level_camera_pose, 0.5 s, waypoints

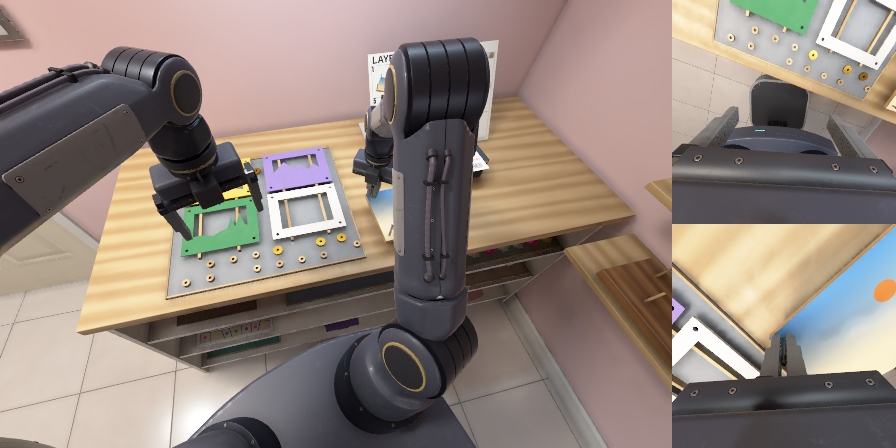R 101 609 533, 0 100 1, 92 1 -38, 6. L -186 390 287, 0 100 0, 88 0 48, 110. Base. Head -29 55. Camera 682, 0 82 57, 100 0 0
R525652383500600501592501462006 L453598322500600500588500548110 B500500500 E500500

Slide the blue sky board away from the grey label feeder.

R525660381501600500592499462000
